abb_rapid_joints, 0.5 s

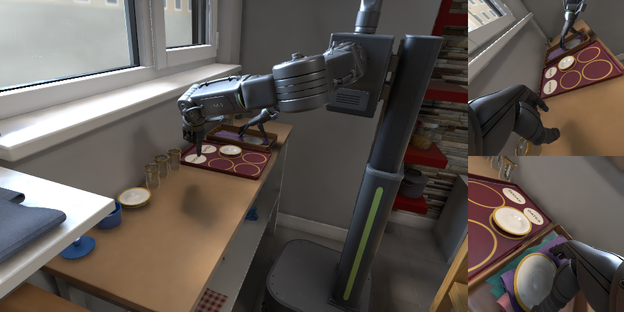R joints 53 41 -92 120 16 -68 76, 426 -67 39, 0 2 -100, 96 27 1, 81, tips 13 -22 96, 18 100 99, 3 101 99, -11 101 96, -23 97 79. L joints 60 91 -78 107 115 -45 -51, 420 380 151, 0 -1 -100, -62 79 0, 21, tips 13 -16 105, 13 -63 106, 5 -37 63, -8 -34 55, -18 -33 50. Torso joints 745. Base. Camera -35 1045 514, 40 -81 -43, -88 -47 5
T_ROB_R: MoveAbsJ [52.9,41.0,-91.5,119.5,16.4,-68.3,75.8], vmax, fine, tool0;
T_ROB_R: g_MoveTo 80.6;
T_ROB_R: Set_thumb [13.0,-22.0,96.3];
T_ROB_R: Set_index [17.6,100.1,99.0];
T_ROB_R: Set_middle [3.4,100.6,98.6];
T_ROB_R: Set_ring [-10.5,100.6,95.6];
T_ROB_R: Set_little [-23.4,97.2,78.6];
T_ROB_L: MoveAbsJ [60.3,90.7,-78.3,106.9,114.5,-44.8,-50.9], vmax, fine, tool0;
T_ROB_L: g_MoveTo 21.0;
T_ROB_L: Set_thumb [13.0,-16.2,104.6];
T_ROB_L: Set_index [12.7,-62.8,105.6];
T_ROB_L: Set_middle [5.4,-36.7,62.7];
T_ROB_L: Set_ring [-8.0,-33.9,55.2];
T_ROB_L: Set_little [-17.7,-32.6,49.8];
Set_torso [745.0];
Set_base [0.0,0.0,0.0];

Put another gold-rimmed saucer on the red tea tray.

T_ROB_R: MoveAbsJ [50.2,42.0,-91.4,117.6,13.2,-63.0,77.4], vmax, fine, tool0;
T_ROB_R: Set_thumb [12.9,-21.9,96.4];
T_ROB_R: Set_index [18.2,103.5,96.8];
T_ROB_R: Set_middle [3.3,101.3,98.4];
T_ROB_R: Set_ring [-10.6,101.2,95.4];
T_ROB_R: Set_little [-23.6,97.8,78.0];
T_ROB_L: g_MoveTo 21.1;
T_ROB_L: Set_thumb [13.3,-16.3,104.6];
T_ROB_L: Set_middle [5.4,-36.6,62.0];
T_ROB_L: Set_little [-17.5,-32.6,49.9];
